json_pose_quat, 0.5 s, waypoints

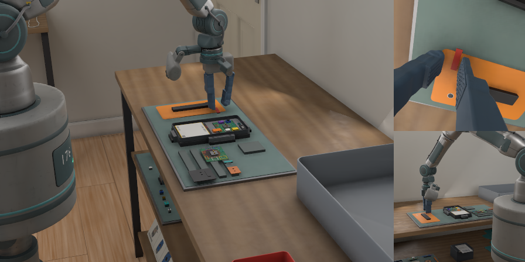R 492 446 31, 2 0 -100, -95 -32 -2, 24. Base. Camera 574 -1356 706, -7 92 -39, 100 6 -4
{"arm": {"position": [0.492, 0.446, 0.031], "rotation": [0.007, -0.813, 0.582, -0.007], "gripper": 0.024}, "base": [0.000, 0.000, 0.000]}

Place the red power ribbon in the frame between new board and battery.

{"arm": {"position": [0.494, 0.446, 0.026], "rotation": [0.000, -0.811, 0.585, -0.002]}}
